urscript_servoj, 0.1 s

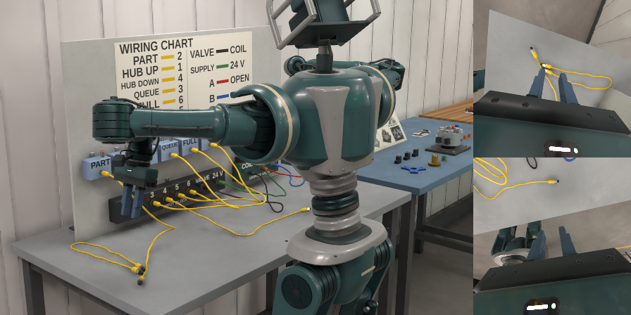R joints 104 75 -93 125 -70 106 -128, 299 -308 277, -26 0 -97, 1 -100 0, 28. L joints 106 64 -119 120 -99 87 -30, 378 333 167, -2 26 -97, 100 8 0, 28. Torso joints 496. Base. Camera -870 1281 723, 66 -71 -26, -73 -68 -1
servoj([1.8080, 1.3102, -1.6268, 2.1797, -1.2155, 1.8448, -2.2366]) # right
rq_move(191) # right
servoj([1.8450, 1.1242, -2.0788, 2.0948, -1.7360, 1.5123, -0.5267]) # left
rq_move(191) # left
set_torso([0.496])
set_base([0.000, 0.000, 0.0000])

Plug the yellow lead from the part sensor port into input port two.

servoj([1.8083, 1.3100, -1.6268, 2.1795, -1.2154, 1.8457, -2.2362]) # right
servoj([1.7347, 1.1967, -2.1153, 2.1075, -1.7786, 1.4641, -0.1971]) # left
set_base([0.000, 0.000, 0.0001])
